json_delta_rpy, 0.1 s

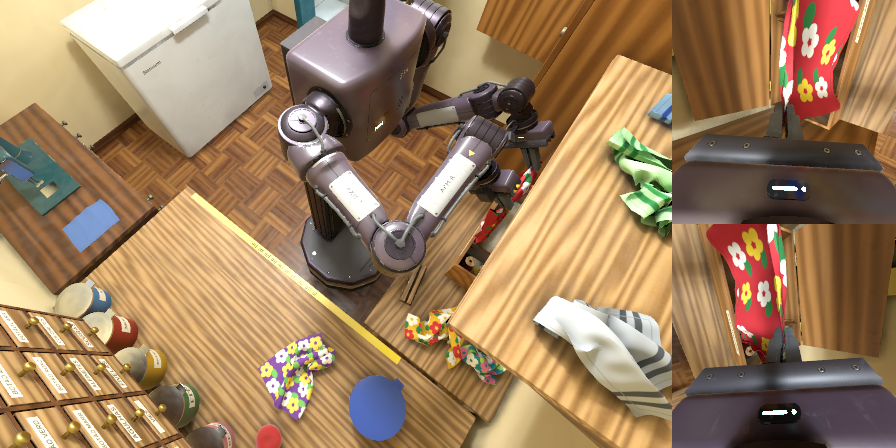R 491 62 1145, 65 24 -72, 74 0 67, 4. L 491 217 1144, 67 -6 -74, -74 0 -67, 4. Base. Camera 425 -499 1879, -30 29 -91, 76 65 -4

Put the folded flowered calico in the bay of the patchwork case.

{"right": {"grip": 0.05}, "left": {"grip": 0.00}, "base": {"forward": 2.5, "left": 2.6, "turn_left": 1.2}}
